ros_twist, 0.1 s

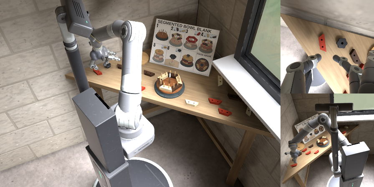R 229 568 88, 5 18 -98, 100 -8 4, 36, tips 0 -31 175, 30 124 158, 0 28 178, -30 124 157. Base. Camera -348 -732 1355, 37 55 -75, 79 -61 -6

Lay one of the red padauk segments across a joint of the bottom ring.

twist: {linear: {x: -0.040, y: 0.075, z: -0.087}, angular: {x: 0.06, y: 0.03, z: 0.47}}
gripper: {position: 0.036}
thumb: {thumb_x: 0.000, thumb_y: 0.000, thumb_z: 0.000}
index: {index_x: 0.000, index_y: 0.000, index_z: 0.000}
middle: {middle_x: 0.000, middle_y: 0.000, middle_z: 0.000}
ring: {ring_x: 0.000, ring_y: 0.000, ring_z: 0.000}
cmd_vel: {linear: {x: 0.000, y: 0.000}, angular: {z: 0.00}}
